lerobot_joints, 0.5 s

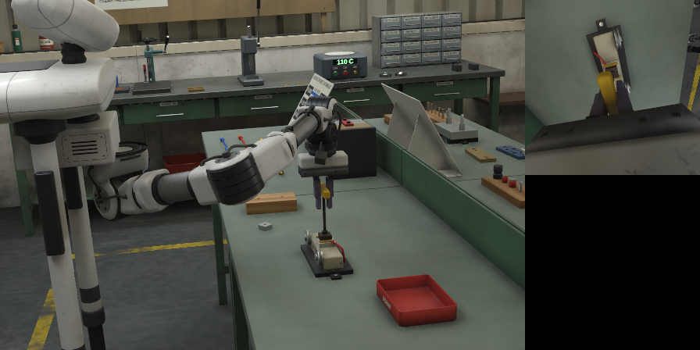R joints 52 103 -77 106 106 -100 -33, 706 19 148, -1 -1 -100, -100 2 1, 15. Torso joints 589. Base. Camera 388 -1581 675, 11 96 -27, 99 -12 -5
{"j1.pos": 52.1, "j2.pos": 102.5, "j3.pos": -76.8, "j4.pos": 105.5, "j5.pos": 105.8, "j6.pos": -99.5, "j7.pos": -33.0, "grip.pos": 14, "t1.pos": 589.0, "forward.pos": 0.0, "left.pos": 0.0, "turn_left.pos": 0.0}

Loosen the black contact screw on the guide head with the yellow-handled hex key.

{"j1.pos": 52.0, "j2.pos": 102.3, "j3.pos": -76.7, "j4.pos": 105.4, "j5.pos": 106.0, "j6.pos": -99.7, "j7.pos": -95.7, "grip.pos": 0, "t1.pos": 589.7, "forward.pos": -0.2, "left.pos": -0.1, "turn_left.pos": 0.0}
